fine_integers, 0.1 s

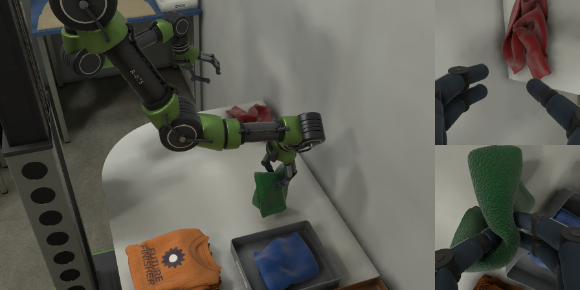R 536 -204 165, 0 3 -100, 58 -81 -2, 5, tips 0 -10 143, 12 12 145, -12 12 145. L 488 306 224, 72 -20 -67, -65 17 -74, 39, tips 0 28 146, 12 -27 147, -12 -28 147. Base. Camera 61 -1103 1152, 23 72 -65, 95 -30 0
53562,-20373,16486,-29668,-9521,-49,481,0,-1006,14253,1151,1168,14471,-1152,1202,14506,48847,30596,22367,-15220,19747,-8861,3881,0,2841,14606,1151,-2728,14695,-1151,-2773,14660,0,0,0

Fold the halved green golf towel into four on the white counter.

54545,-17496,15572,-28694,-12358,5,9,0,1379,12855,1151,-839,13541,-1152,-898,13505,48831,30578,22377,-15223,19749,-8868,3892,0,2849,14601,1151,-2700,14688,-1151,-2720,14651,-3,3,1
